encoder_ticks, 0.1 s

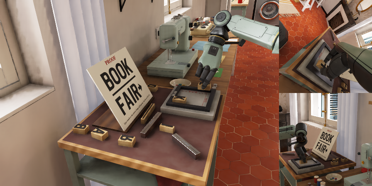R joints 46 20 81 36 -103 -119, 509 -283 75, 25 -15 -96, 27 96 -8, 10, tips 20 35 148, 21 75 150, 9 53 76, -13 51 68. Torso joints 740. Base. Camera 628 632 484, 16 -88 -44, -99 -14 -6
2574,2272,2968,2463,872,695,10,20,35,148,21,75,150,9,53,76,-13,51,68,740,0,0,2048

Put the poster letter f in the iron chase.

2573,2271,2952,2461,886,685,0,21,46,145,22,64,147,9,53,76,-13,50,68,740,0,0,2048
